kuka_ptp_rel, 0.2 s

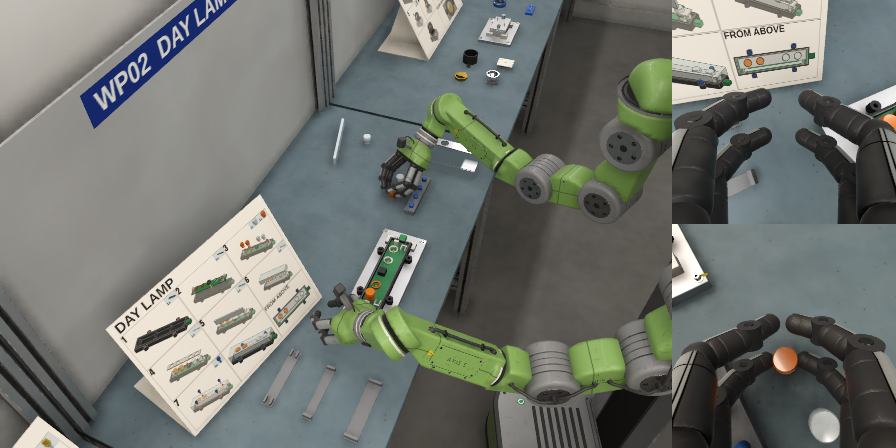R joints 44 4 53 48 86 -118 54, 565 -410 37, 56 47 -68, 64 -77 0, 4, tips 18 -10 145, 18 9 144, -18 18 146, -18 -16 146. L joints 0 10 43 67 63 -97 81, 686 61 117, 54 -54 -64, -71 -71 0, 21, tips 18 19 147, 18 -18 147, -18 -18 146, -18 18 147. Torso joints 663. Base. Camera 568 762 1172, 9 -67 -74, -100 -8 -5

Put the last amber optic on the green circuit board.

R: GRIP(0.0)
R: SET_thumb({thumb_x 0.0, thumb_y 2.5, thumb_z -1.1})
R: SET_index({index_x 0.0, index_y -4.8, index_z -1.7})
R: SET_middle({middle_x 0.0, middle_y -5.2, middle_z -2.6})
R: SET_ring({ring_x 0.0, ring_y 5.0, ring_z -1.7})
L: GRIP(21.1)
